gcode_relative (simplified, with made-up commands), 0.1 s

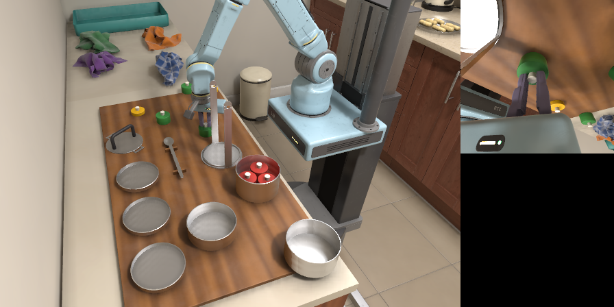R 483 19 898, 0 0 -100, 86 -50 0, 14. Base. Camera 730 971 1544, -27 -74 -62, -94 34 0

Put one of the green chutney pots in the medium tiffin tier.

G91 G1 X-0.2 Y0.1 Z15.0 A0.0 B0.0 C0.0 S0.0
